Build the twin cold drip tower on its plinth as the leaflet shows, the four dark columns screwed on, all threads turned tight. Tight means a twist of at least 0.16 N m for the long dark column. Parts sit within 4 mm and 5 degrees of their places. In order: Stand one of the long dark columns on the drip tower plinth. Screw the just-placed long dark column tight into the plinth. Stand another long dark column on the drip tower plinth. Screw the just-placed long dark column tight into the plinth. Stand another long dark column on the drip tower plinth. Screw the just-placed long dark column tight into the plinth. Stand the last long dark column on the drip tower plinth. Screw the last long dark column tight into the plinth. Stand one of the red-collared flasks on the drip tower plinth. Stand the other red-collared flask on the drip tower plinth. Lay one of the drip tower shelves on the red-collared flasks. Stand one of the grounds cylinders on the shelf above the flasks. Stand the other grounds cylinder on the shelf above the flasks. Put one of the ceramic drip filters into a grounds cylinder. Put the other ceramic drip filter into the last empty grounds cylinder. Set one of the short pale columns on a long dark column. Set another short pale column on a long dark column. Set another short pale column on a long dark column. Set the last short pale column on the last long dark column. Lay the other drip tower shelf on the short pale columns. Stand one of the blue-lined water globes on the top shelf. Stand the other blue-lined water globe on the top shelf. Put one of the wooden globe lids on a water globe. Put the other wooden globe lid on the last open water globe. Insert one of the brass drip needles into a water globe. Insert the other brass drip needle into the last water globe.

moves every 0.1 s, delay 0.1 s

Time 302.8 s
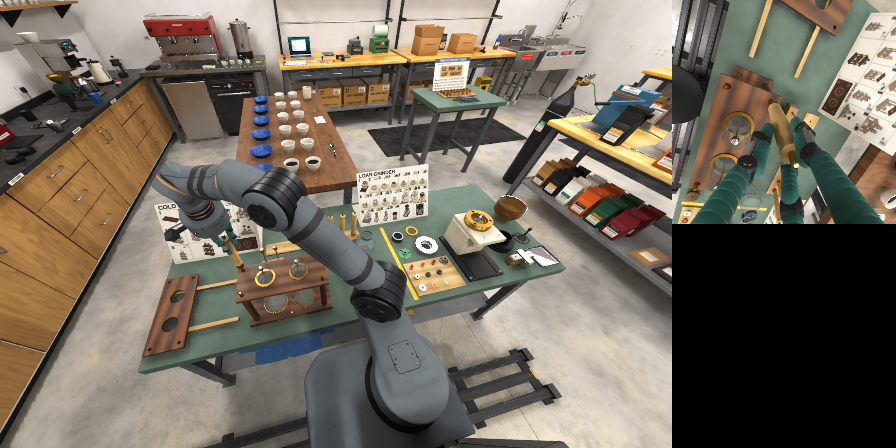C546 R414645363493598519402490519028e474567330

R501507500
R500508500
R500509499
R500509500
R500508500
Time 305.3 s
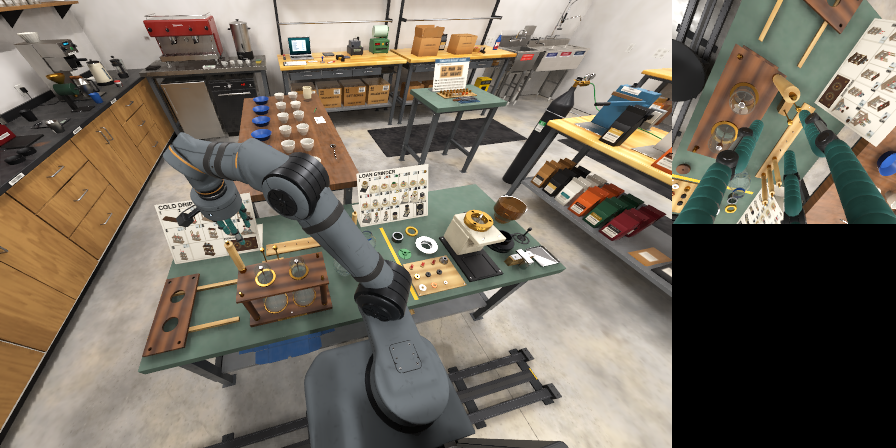C546 R428634372494598519400493501056e488559333

R532520533501490498500
R533521535501489498500
R534521536500490498500
R534520535500490497500
R533520534501490497500
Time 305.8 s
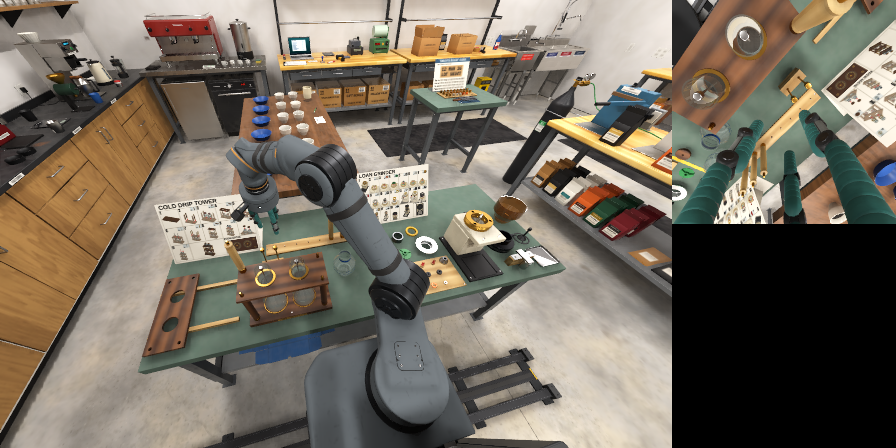C546 R444645389494598519402497483056e496561341

R533521534501490498500
R533521535501490498500
R534520535501490498500
R533520535501490498500e517514520
R533521535501490498500e517518522
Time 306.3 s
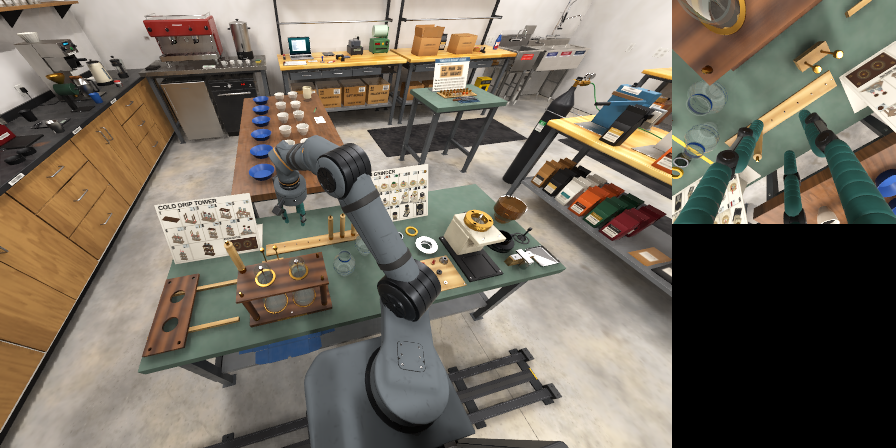C546 R465657410494598519408502462056e507568354

R533520535502490498500
R533520535502490498500
R533521534501490498500
R533521535501490498500
R532522535501490498500
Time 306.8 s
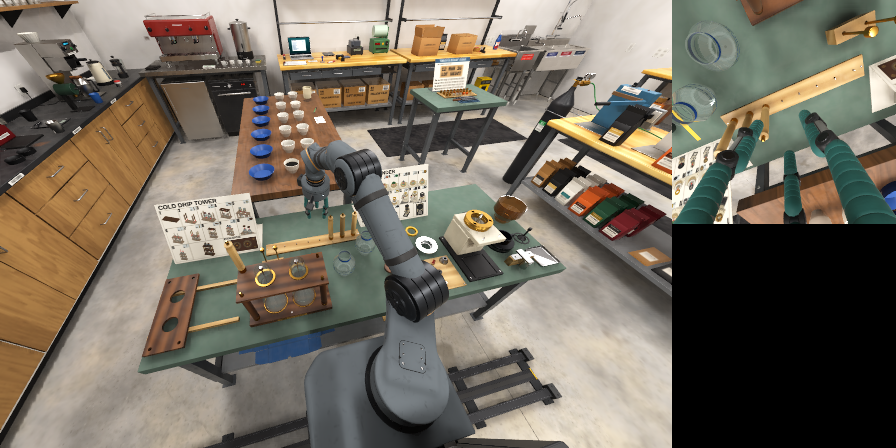C546 R481668427495598519416506446056e513576365

R527525531502490498500
R520528525502491498500
R510526517501493498500
R502521510501495499500
R499512504
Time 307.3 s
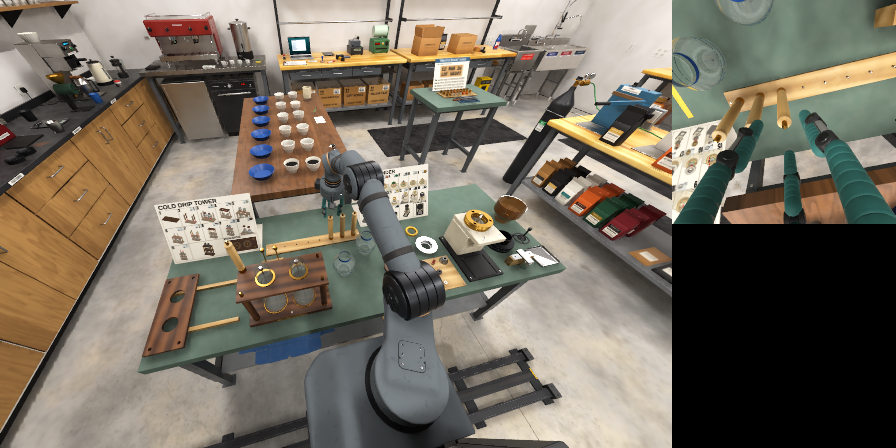C546 R494683443495598519427509432056e518592376

hold
hold
hold
hold
hold
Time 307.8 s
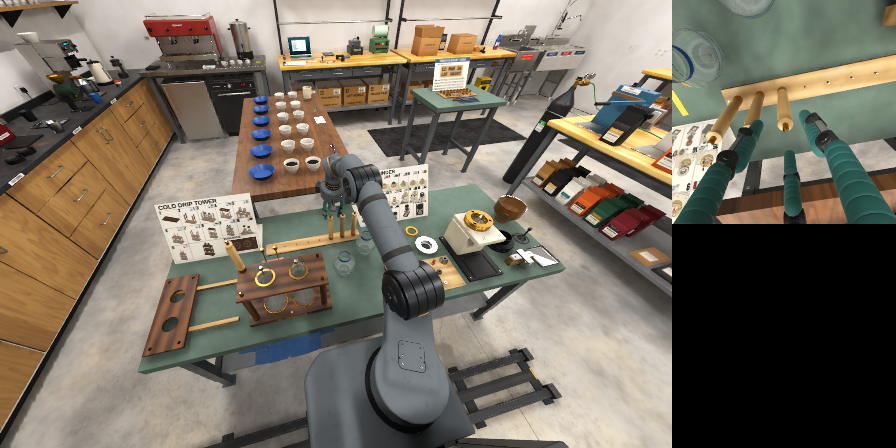C546 R494685443494598520428510431056e518592376

R499500500
hold
hold
hold
R499509502
R498518504
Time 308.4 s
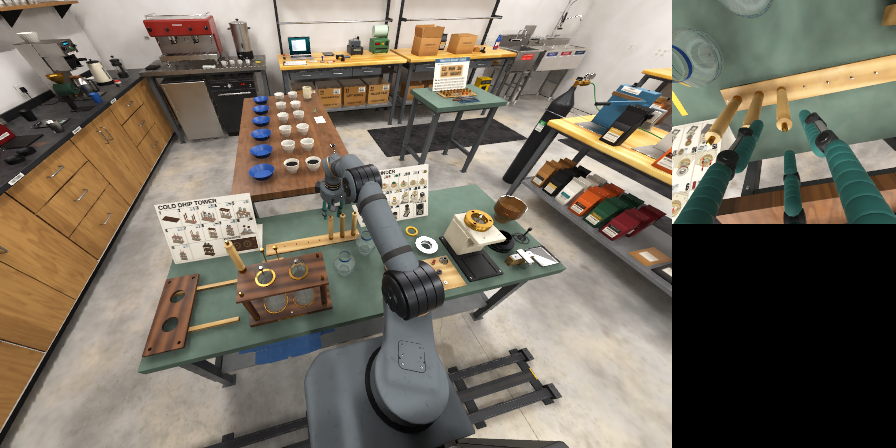C546 R493686444494598520428510431056e517594377

R498524506
R498527507
R498528506
R499527506
R499522505501500500500
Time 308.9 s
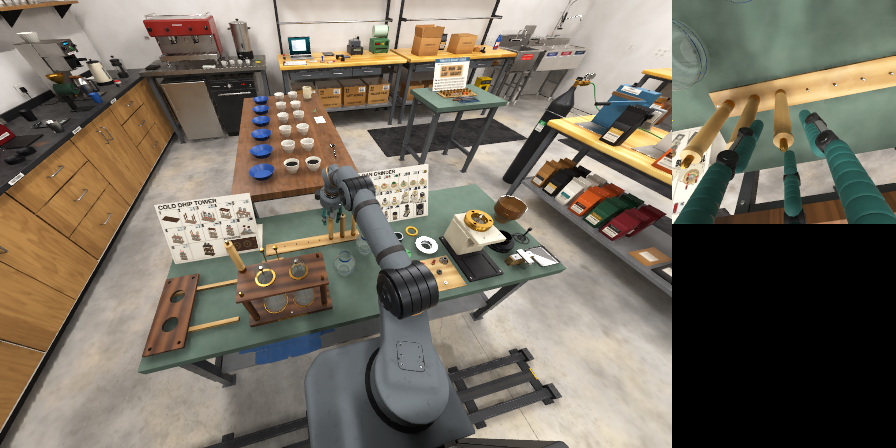C546 R492700447495598519428510431056e515606381

R499516504
R499509502
hold
hold
hold
hold
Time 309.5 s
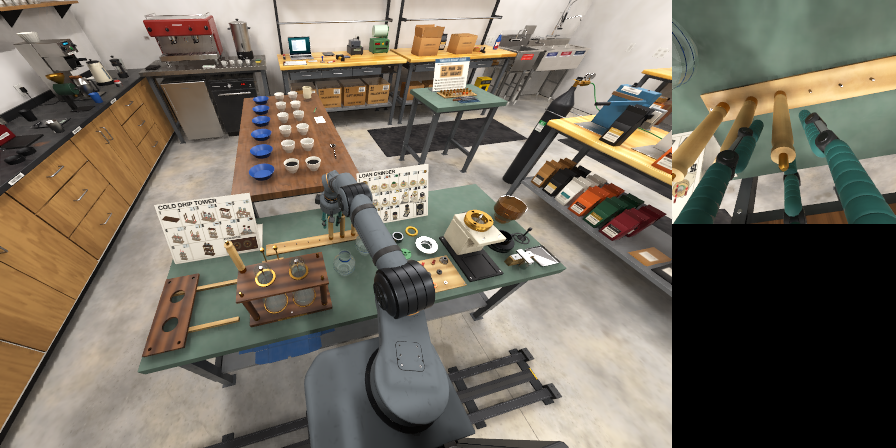C546 R492705448495598520428510431056e514610381

R500500500500500500460
R500500500500500500460
R500500500500500500460
R500500500500500500462
hold
hold
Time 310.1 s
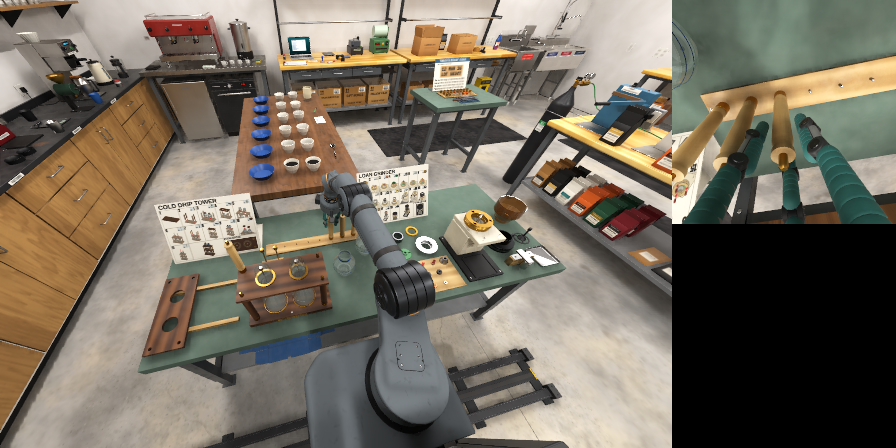C546 R492705448495598520428510431033e514610381

hold
hold
hold
hold
R500490501
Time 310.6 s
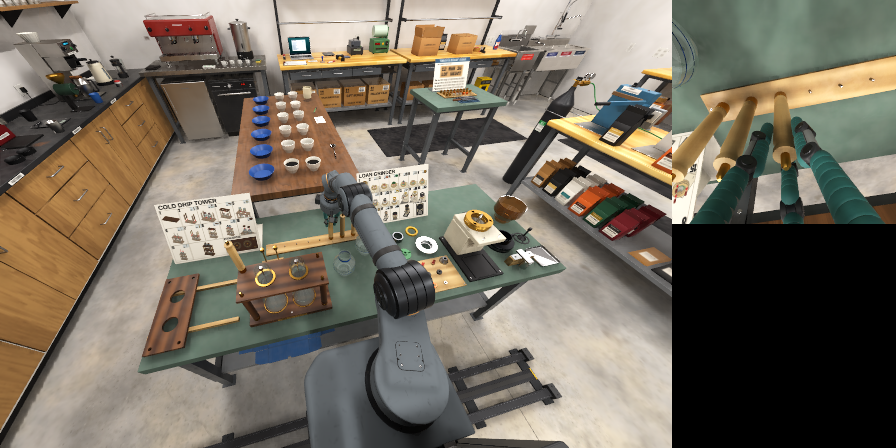C546 R492705448495598520428510431029e514610381

R500480501
R501473499
R500470497
R498465487
R496463475e507460482
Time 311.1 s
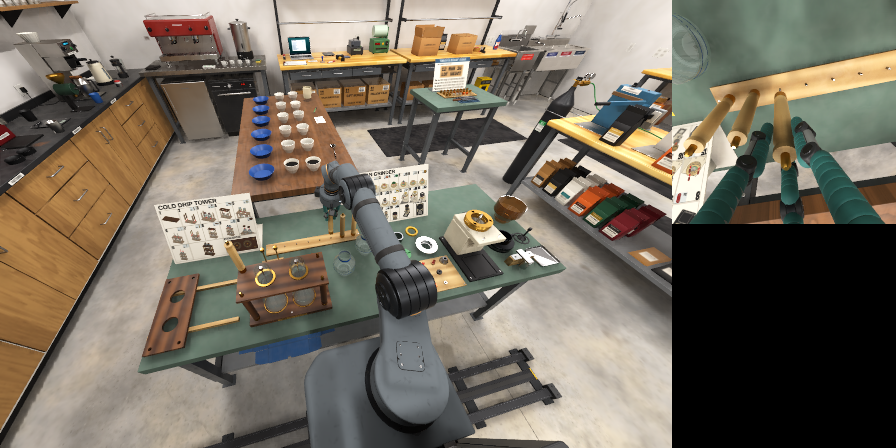C546 R492691445494598521428510431029e515597378

R495462465
R495464460
R494466459498500500500
R493467459
R493467459
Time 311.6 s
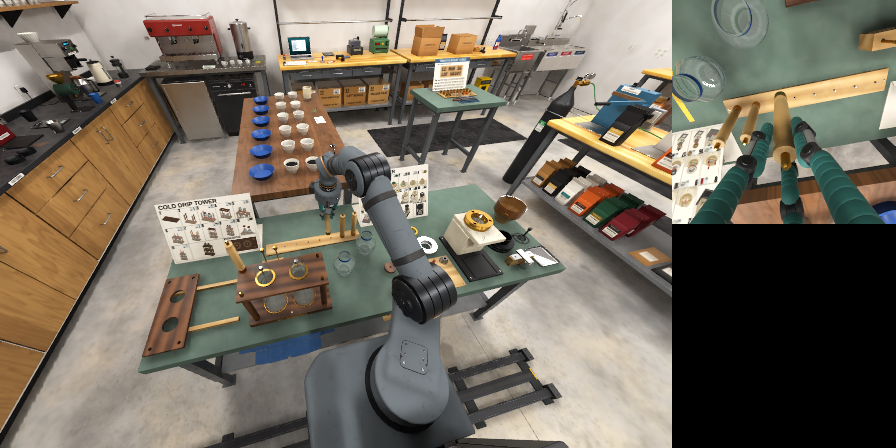C546 R489671425494598521428511431029e519574362

R494467459
R494466460
R494466460498500500500
R493467460
R493467460
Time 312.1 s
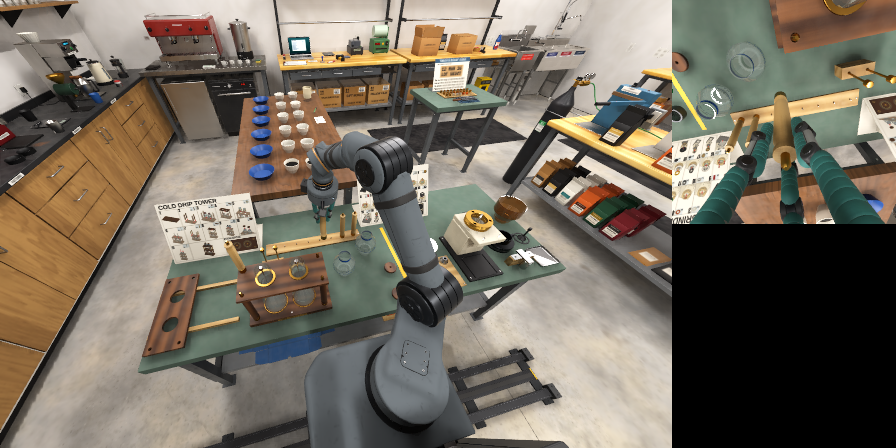C546 R485652403494598520428510431029e523558345

R494466459
R494468459
R493474461
R493483465
R496500477
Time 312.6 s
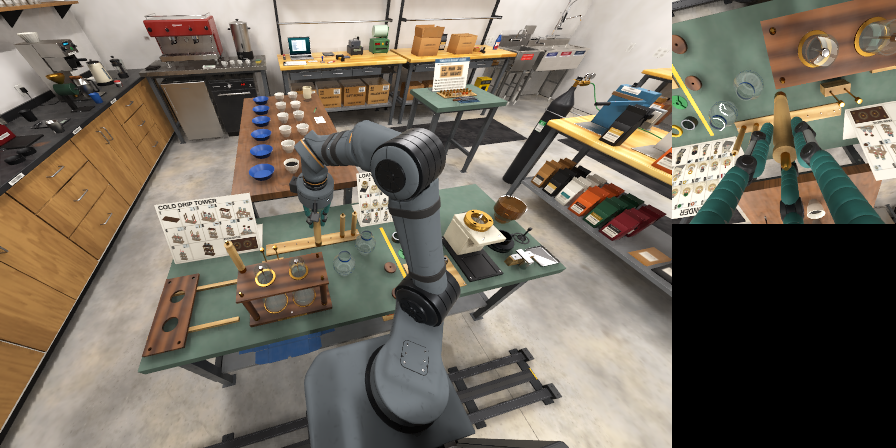C546 R482637382494598520428510431029e528548329

R498513489
R499512498
R499504500499500501500
hold
hold
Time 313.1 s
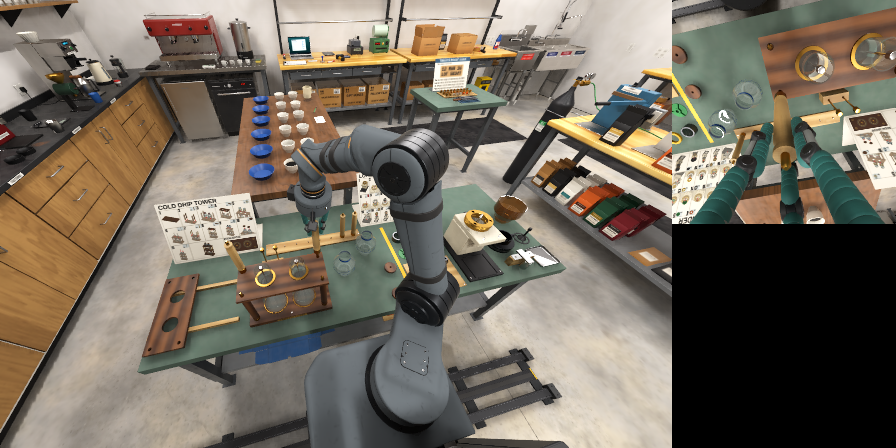C546 R482641379494598518428508431029e528549329

hold
hold
R500507501
R500514501
R499515501
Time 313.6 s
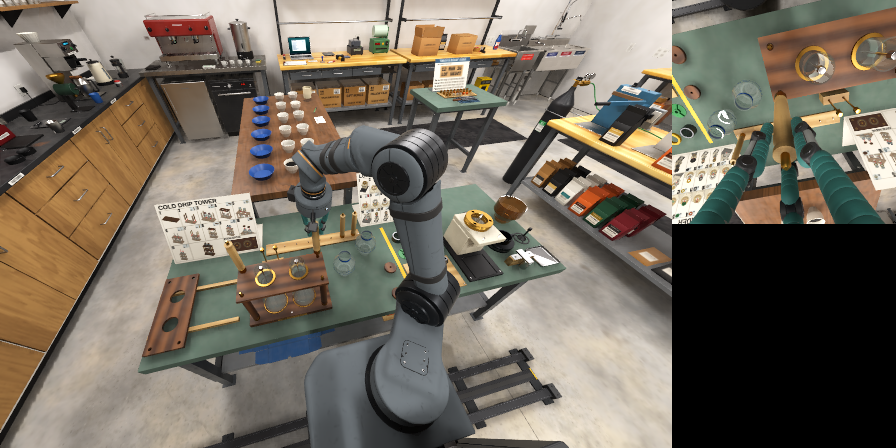C546 R482644380494598519428509431029e527549330

R499511500
R500509500
R501510499
R500511499
R500510500
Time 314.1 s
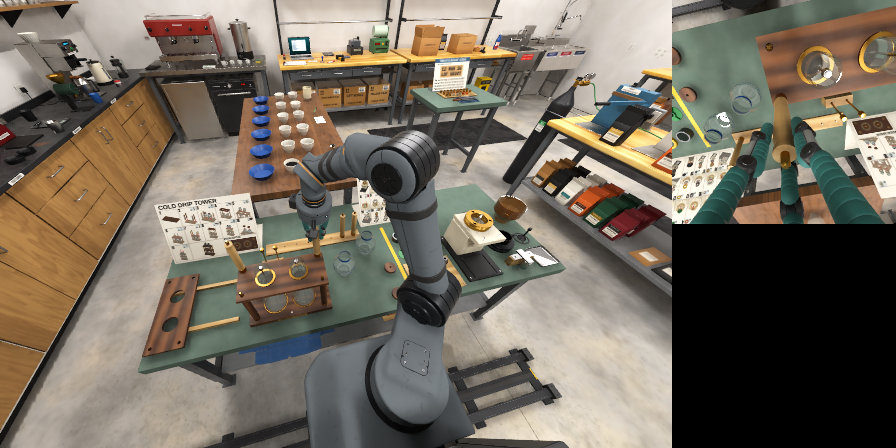C546 R482650380494598519428509431029e526551331

R500506500
hold
hold
R500501500500500500527
hold
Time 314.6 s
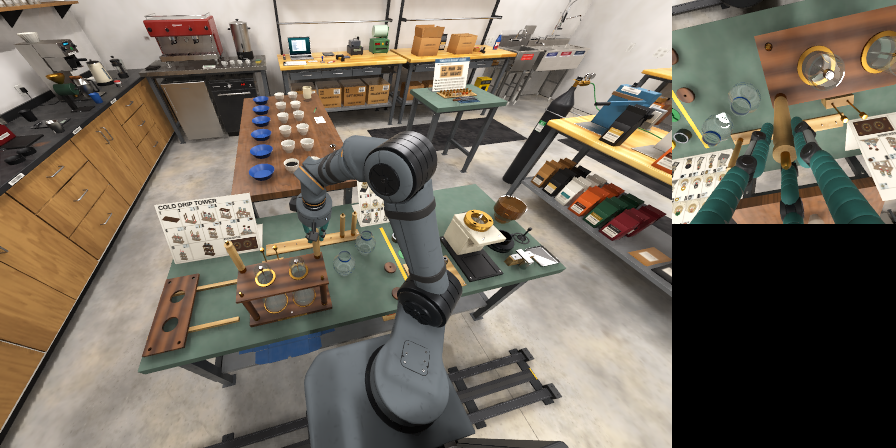C546 R481652380494598519428509431031e525551332

R500501500
hold
hold
hold
R500498500
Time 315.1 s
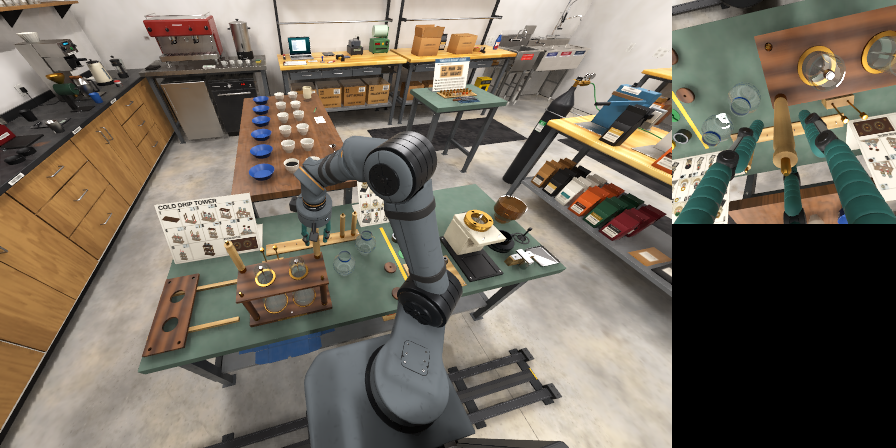C546 R482652380494598519428509431056e525551332

R501488498
R502477495
R502466493
R503460494
R504458498
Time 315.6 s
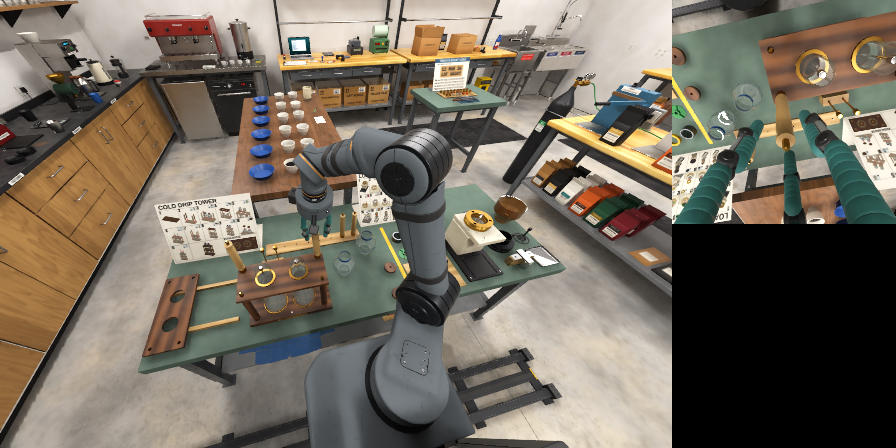C546 R482638377493598519428508431056e530547326

R505462506499501499500
R507482525
R510504544500501499500
R512515553500502499500
R513517553501502499500e492518534
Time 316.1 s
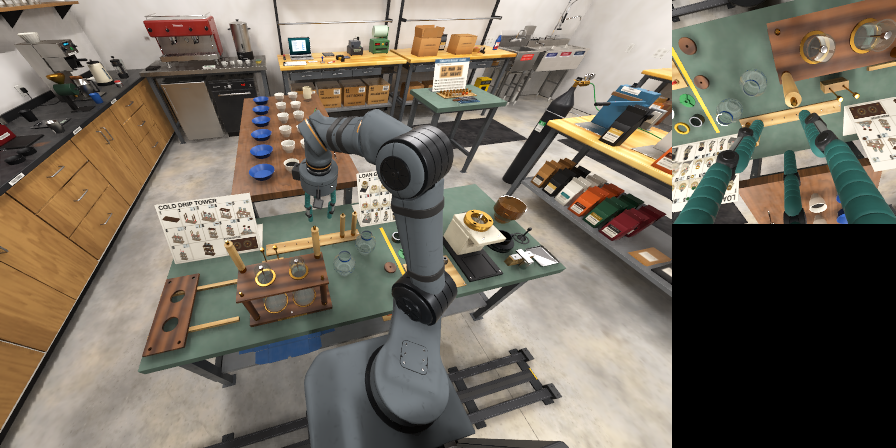C546 R487631393494598518427508433056e528550334

R515519549
R518521547502501500500
R519525546
R520528544501501500500
R521529542502502500500
